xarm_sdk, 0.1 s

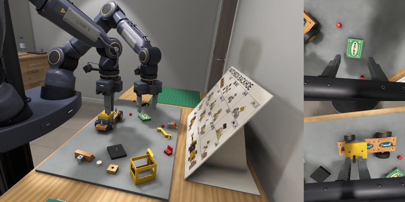R 417 -37 93, -1 0 -100, 1 100 0, 15. L 534 87 65, 0 0 -100, 74 67 0, 61. Base. Camera 686 -623 369, -17 92 -35, 98 21 7
right.set_servo_cartesian([417.0, -36.6, 92.7, -179.9, -0.6, 179.7])
right.set_gripper_position(119)
left.set_servo_cartesian([533.6, 86.8, 65.2, -179.9, 0.1, 131.9])
left.set_gripper_position(469)
base.move(0.0, 0.0, 0.0)

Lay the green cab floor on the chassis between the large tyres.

right.set_servo_cartesian([419.2, -37.2, 112.7, -179.9, -0.6, 180.2])
left.set_servo_cartesian([533.5, 87.1, 65.2, -180.0, 0.1, 131.9])
